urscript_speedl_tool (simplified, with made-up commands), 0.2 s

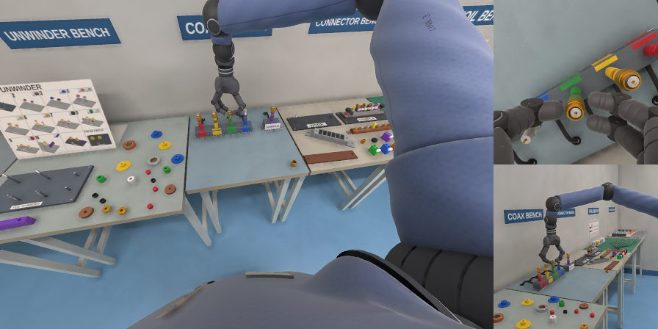R -83 450 699, 0 100 0, -92 0 40, 27, tips 0 -26 158, 15 24 161, -15 24 160. Base. Camera 562, 0 77 64, 100 0 0

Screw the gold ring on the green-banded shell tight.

speedl(in_tool([-0.005, 0.000, 0.002, 0.01, 0.01, -1.85]), a=5)
rq_move(209)
set_thumb([0.000, 0.000, 0.000])
set_index([0.000, 0.000, 0.000])
set_middle([0.000, 0.000, 0.000])
set_base([0.000, 0.000, 0.00])
